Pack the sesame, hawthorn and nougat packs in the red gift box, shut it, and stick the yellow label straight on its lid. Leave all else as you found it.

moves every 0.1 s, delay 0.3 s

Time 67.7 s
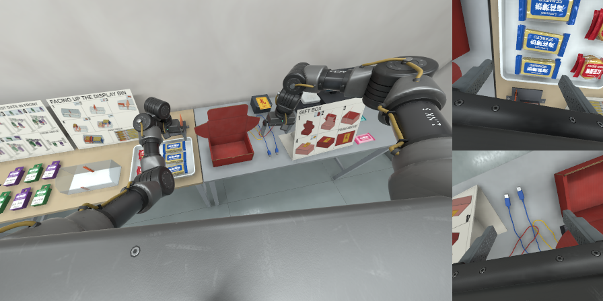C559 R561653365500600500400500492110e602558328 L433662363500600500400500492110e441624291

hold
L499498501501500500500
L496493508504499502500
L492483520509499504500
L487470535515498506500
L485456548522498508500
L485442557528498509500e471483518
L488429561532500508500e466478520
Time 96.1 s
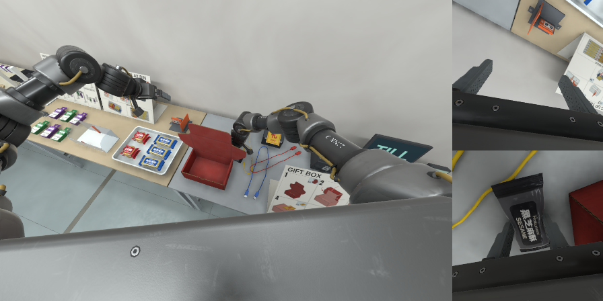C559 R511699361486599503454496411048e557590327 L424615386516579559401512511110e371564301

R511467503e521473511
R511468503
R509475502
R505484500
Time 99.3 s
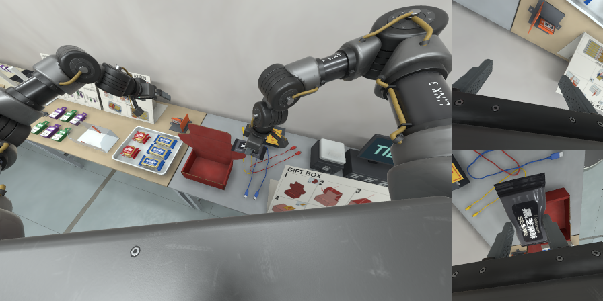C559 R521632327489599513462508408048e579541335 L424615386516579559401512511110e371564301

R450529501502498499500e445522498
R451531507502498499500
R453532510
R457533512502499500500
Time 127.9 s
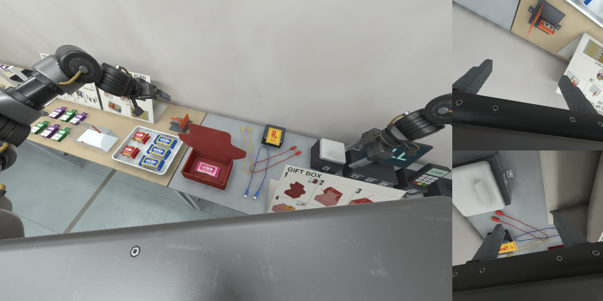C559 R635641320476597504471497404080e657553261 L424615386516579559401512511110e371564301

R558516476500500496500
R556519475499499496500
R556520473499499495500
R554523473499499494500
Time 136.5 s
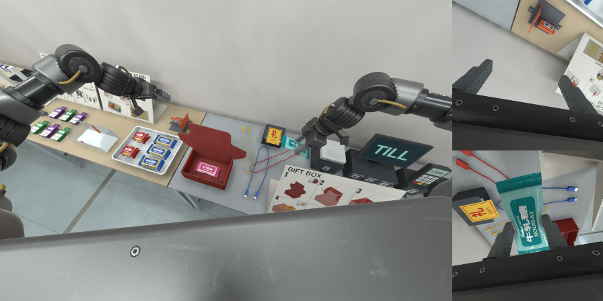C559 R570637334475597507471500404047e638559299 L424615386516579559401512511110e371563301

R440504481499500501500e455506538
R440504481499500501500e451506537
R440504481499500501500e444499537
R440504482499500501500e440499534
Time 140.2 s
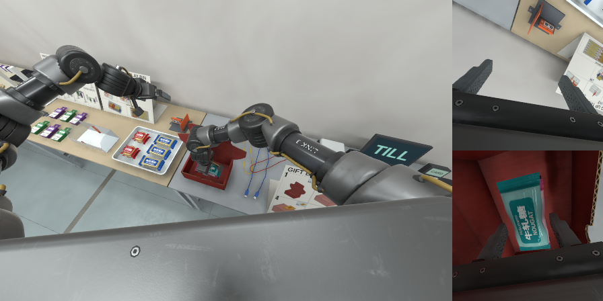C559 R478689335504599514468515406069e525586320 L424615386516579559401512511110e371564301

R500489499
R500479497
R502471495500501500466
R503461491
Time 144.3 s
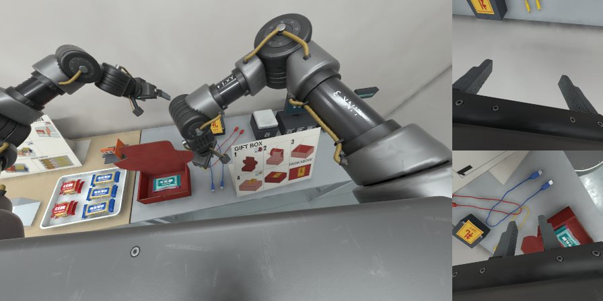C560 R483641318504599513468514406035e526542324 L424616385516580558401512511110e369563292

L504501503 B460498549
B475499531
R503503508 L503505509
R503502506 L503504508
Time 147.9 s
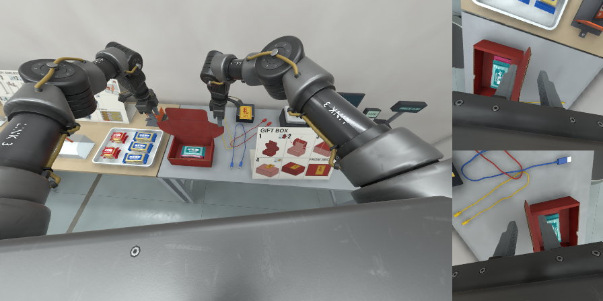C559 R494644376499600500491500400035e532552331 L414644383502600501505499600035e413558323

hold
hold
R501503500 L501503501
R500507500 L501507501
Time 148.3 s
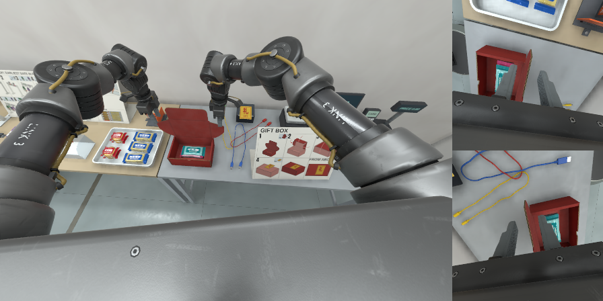C559 R494644376499600500491500400035e532552331 L414645383501600500509500600035e413558324

R500514501 L501514501
R499519501 L500519501
R499523501 L500522501
R499522501 L500522501
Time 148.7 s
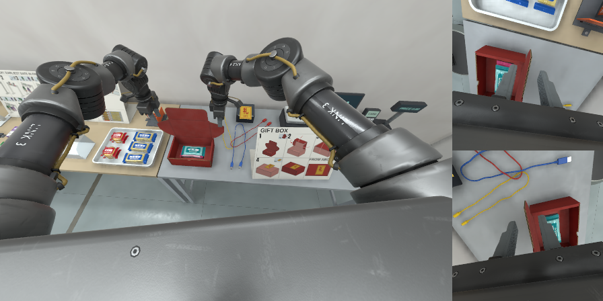C559 R494646376499600500491500400035e531554331 L414646383501600500508500600035e415560324

R500517501 L500517501
R501512501 L500512501
R500506500 L500505501
hold
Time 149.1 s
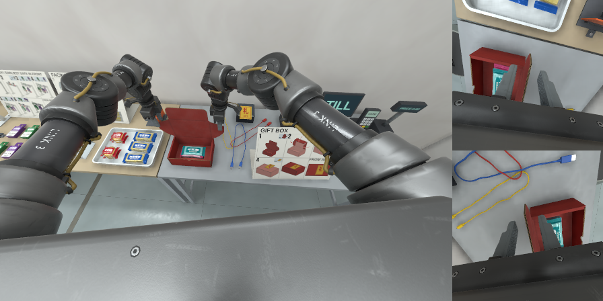C559 R494654377499600500491500400035e528561329 L414654383501600500508500600035e421567324

hold
R500500500500500500465 L500500500500500500465
hold
hold
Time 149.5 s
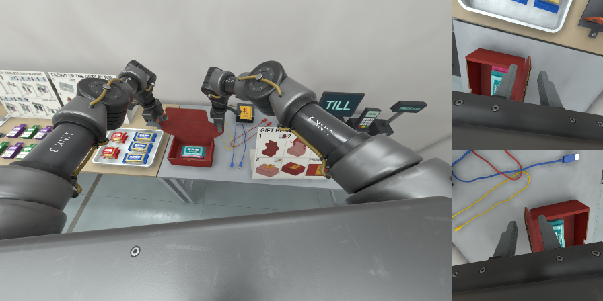C559 R494657377499600500491500400035e527562329 L414656384501600500508500600035e423568324

hold
hold
hold
hold
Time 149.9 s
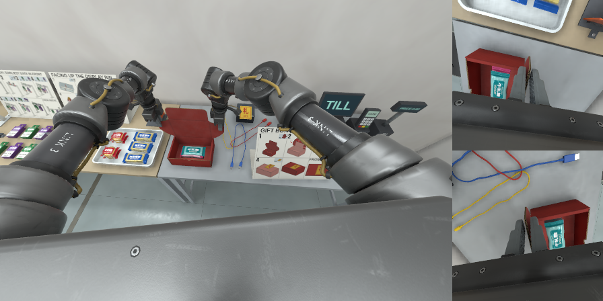C559 R494657377499600500491500400004e528562328 L414656384501600500508500600003e423569324

hold
R500499498500504500500 L500500497500496500500
R499500495500509500500 L500500495499491500500
R498500492500517500500 L501501491499483500500e480494498
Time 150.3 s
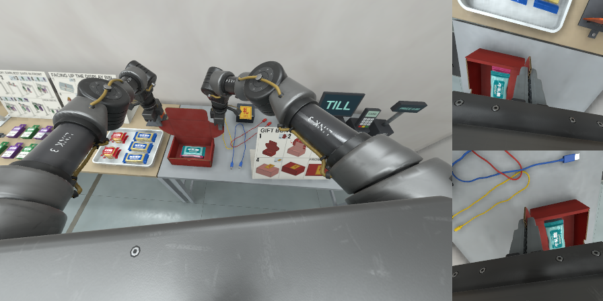C559 R494657377499600500491500400002e528562328 L414656384501600500509500600002e423569324

R497500489500523500500 L502501488500476500500
R495500488500528500500 L503501486500472500500
R493500487500530500500 L504501485500470499500
R492500487500531501500 L506500486500470499500
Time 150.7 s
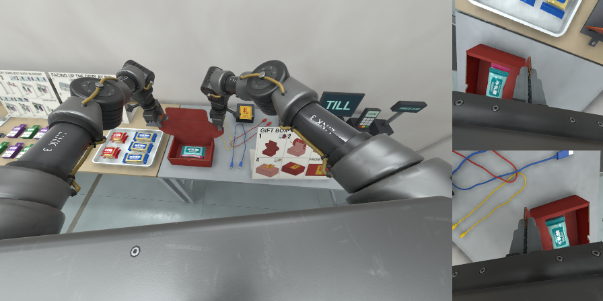C559 R493657374499600501473500404002e529562330 L414656381500600500489500599002e415566323

R491500487499531501500 L508500486500469499500e476499493
R490500488499531501500 L509500487499469498500e483496494
R489500488499531500500 L510500488499469498500e488496496
R488500489500531500500 L511500489500469499500e489497496
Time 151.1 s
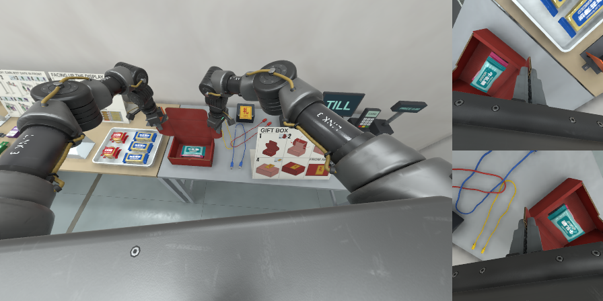C559 R491657370500600502437501422002e533563330 L416656376500600501452499587002e404566320

R487500491500531501500 L512500489500469499500e490498496
R486500493500530501500 L513500491500469499500e494497498
R485501494500530501500 L513500492501470499500e494499498
R485502494502530501500 L514501493502470499500
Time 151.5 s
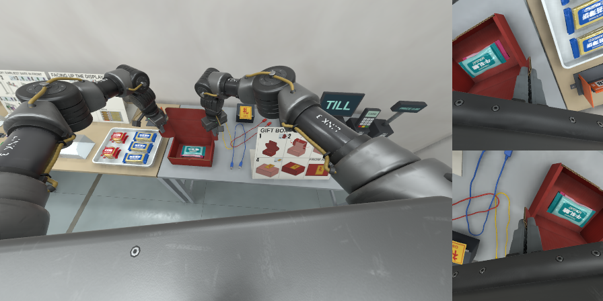C559 R487656366500600502412501453002e531566329 L420656372500600501421499561002e400565319

R486503493504529501500 L514503492505471498500
R487506491509525501500 L512506490510475497500
R489509488514520501500e511511502 L509510486515480496500
R492513485519513501500e514516502 L505514485520487496500
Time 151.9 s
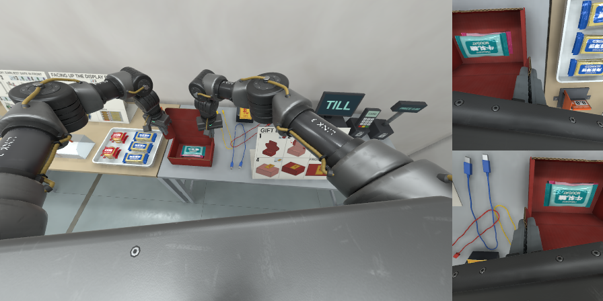C559 R482657364500600504401501487002e527568328 L424657369500600502405499530002e398565318

R494516483522508500500e514535495 L503516484523492496500
R496518483524503500500e514557486 L501518484525496496500
R498519485525501499500e512569476 L501520485526499497500
R499518488523500499500e508558476 L500518487524500498500e469531458
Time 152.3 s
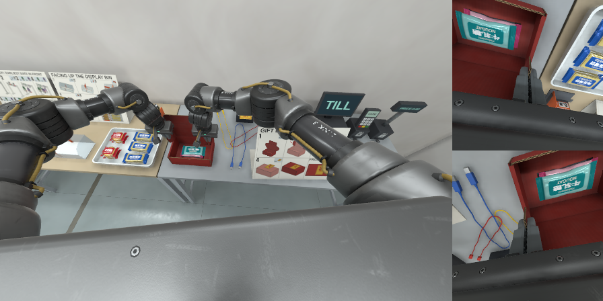C559 R478661359503596528401499512002e532576327 L427661364502596527400500505002e382573308

R500514491517500499500e505540480 L500515489519500499500
R499508494510500499500e503521489 L499509493511500499500
R500504497
hold
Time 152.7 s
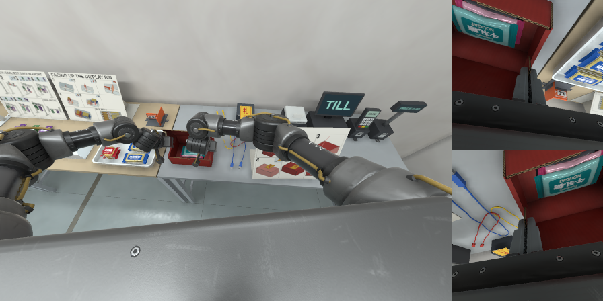C559 R477668355505584555401497513002e535597319 L427667359504584554400503503002e371584294

L500501501
hold
hold
hold
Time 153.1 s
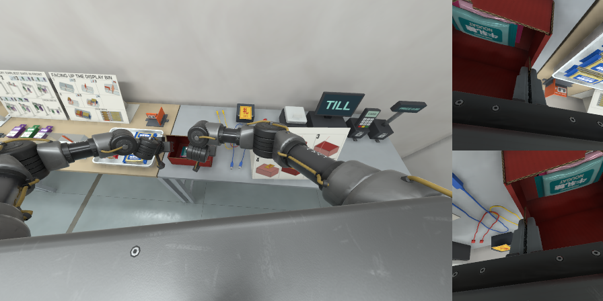C559 R477669354505581558401497513002e535599317 L427669358505582557400503504002e369585291

R500500500500500500518
hold
hold
hold
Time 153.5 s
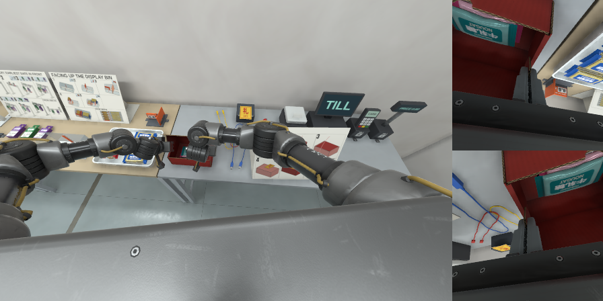C559 R477669354506581558401497513002e535599318 L427669358505582558400503504002e369585291

hold
hold
hold
R500498498500499501500
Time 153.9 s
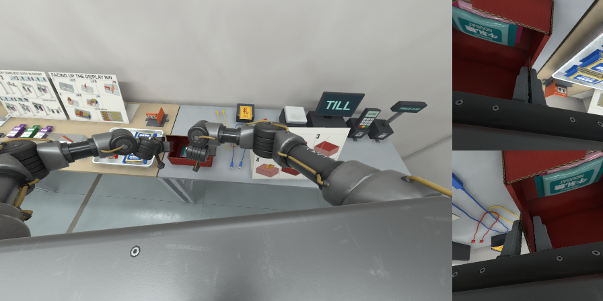C559 R477669354506581558401497513020e535599318 L427669358505582557400503504002e369585291

R499495496500499501515e503505498
R494490490497495501500e504508497
R488485484494490502500e504503500
R479479476490482504500e508494507
R472475469486475506500e510485513
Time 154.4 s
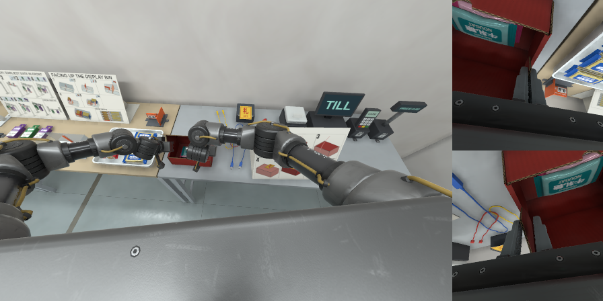C559 R476667352503582557401496511033e536601317 L427669358505582557400503504002e369585291

R467472467486469506500e509472520
R467470470489465504500e506459524
R473468480498464499500e498448524
R480466489507465495500e493450518
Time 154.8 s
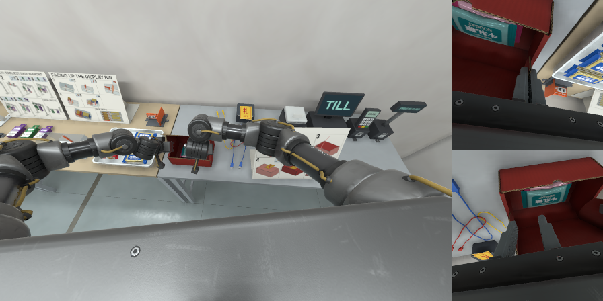C559 R467658342483589542402489483035e539596321 L427669358505582558400503504002e369585291

R486464499517466491500e489461511
R490462507524467489500e490469507
R493462511528468489500e492470506
R494462513530468489500
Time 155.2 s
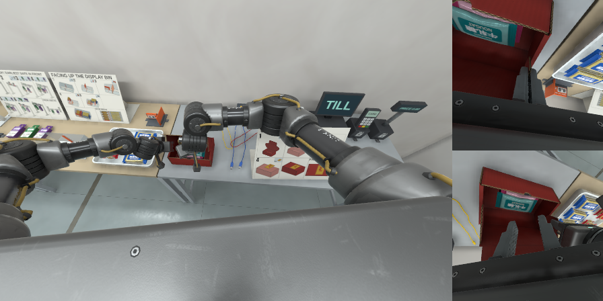C559 R458646337470588537420497441035e537578328 L427669358505582557400503504002e369585291

R495468513529468492500
R497476513526468496500
R500489513521470501500e551494514
R503498512516472505500e563505511
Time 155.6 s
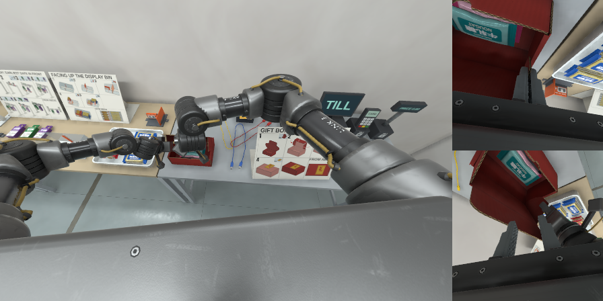C559 R455632341462576554453534419035e536567331 L427668358505582558400503504002e369585291

R503506511511475507500e563518505
R500513512508478509500
R495517513506481509500
R490518513504487507500
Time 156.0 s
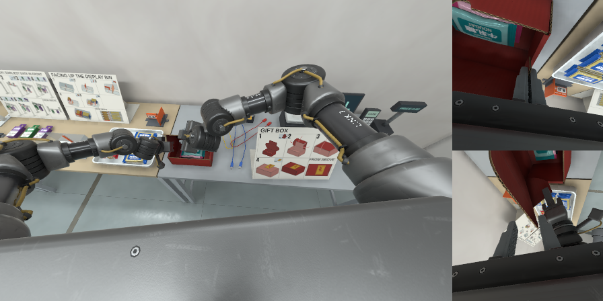C559 R456630346441562552482553417035e556568334 L427669358505582557400503504002e369585291

R486515512502493505500
R486511508
R490507505500500501465
R495504503500500500500
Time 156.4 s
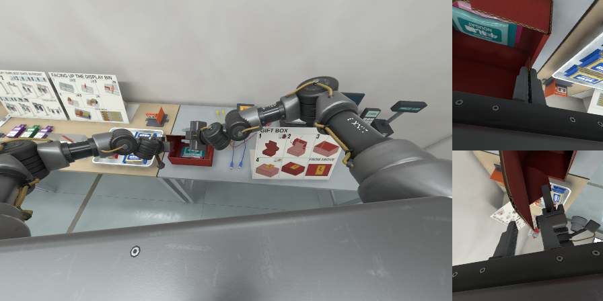C559 R453636351427554543493557418035e563576333 L427669358505582557400503504002e369585291

hold
hold
hold
hold
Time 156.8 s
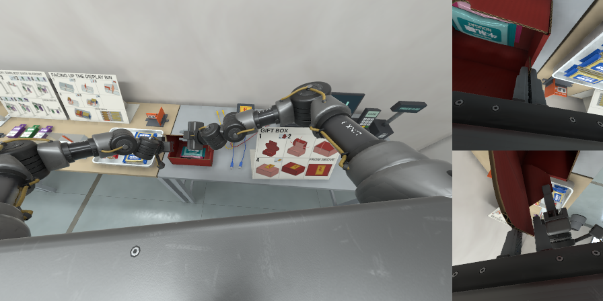C559 R450638352427553543493557418005e561578333 L427669358505582558400503504002e369585291

hold
hold
L500500500501500500518
hold
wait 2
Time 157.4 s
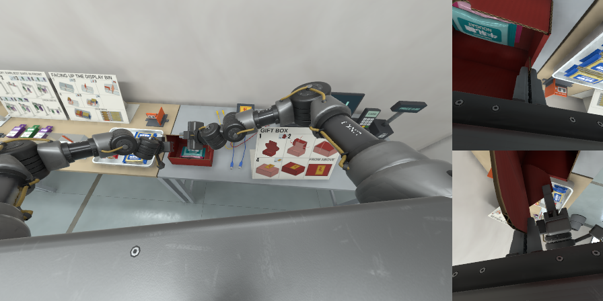C559 R450638352427553543493557418002e561578333 L427669358505582558400503504002e369585291

hold
hold
hold
L500497498
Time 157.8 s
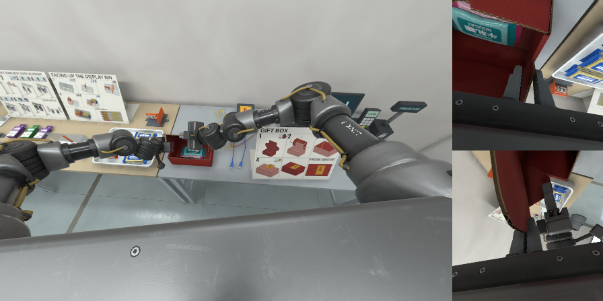C559 R450638352427553543493557418002e561577332 L427669358505581558400503504020e369585291

L500494496500502501540
L499489493500507503540
L497486490501513506540
L495483486501522511540
R500500499 L494481484502529515540
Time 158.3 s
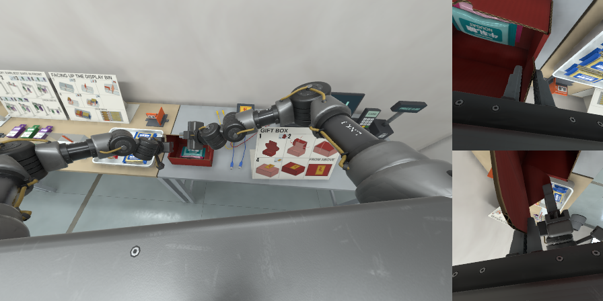C559 R450638352427553543493557418002e561577332 L427667357505581558400501507022e368584290

R500501498501500500500 L492480485502537518539
R500502496503500500500 L492482488502540520500e484475491
R499505494506500500500 L492482496502542521500e489473497
R499507492508500500500 L494483506501542522500e497473507
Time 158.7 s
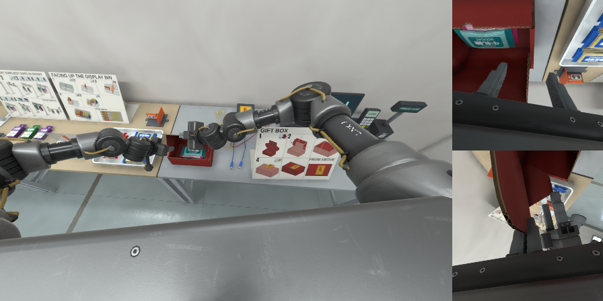C559 R450638352427553543493557418002e561578333 L424660351511581557410484541080e362577286

R500509490510500499500 L495483519500542524500e507474518
R500509490510500499500 L496484529500542525500e515473527
R500510490511500499500 L496484536499541525500
R500510491511500499500 L497485540499540525500
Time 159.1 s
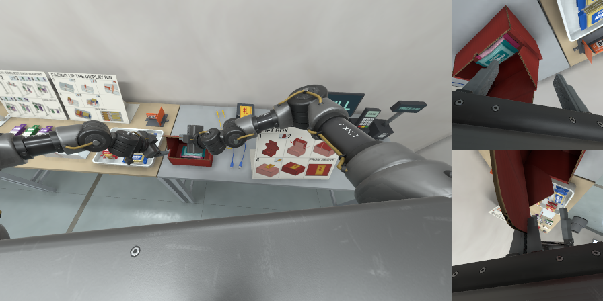C559 R450640350427549548494565424002e560581332 L422653353518584551453462580090e360567288

R500510490511500499500 L499487540499540525500
R500510491511500500500 L501492538500540525500
R500510491511500500500e491519491 L507501533501541525500
R500508493510500500500e493521490 L515512528502541523500
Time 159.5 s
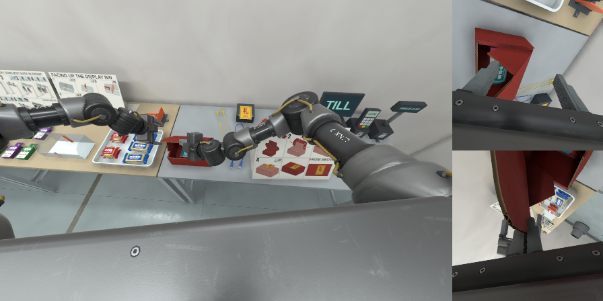C559 R449643346428543555495575434002e557585330 L421648367514590542513457589090e369558300

R500506495507500500500e497519491 L525525522502542522500
R500504497505501500500e498515492 L531534518503543521500
Re499509495 L535541515503544521500
L535541514503542520500e548524519
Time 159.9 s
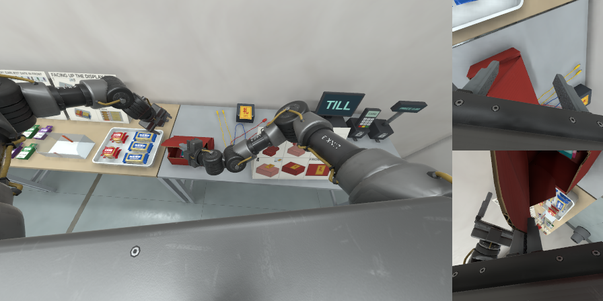C559 R449646343428536559496583444002e554592327 L426651378507592538569468565090e385556312

L533537512503538518500e542530513
L528532510503532515500e535529508
L520524507503524511500e526522505
L513516504502516507500e516516502
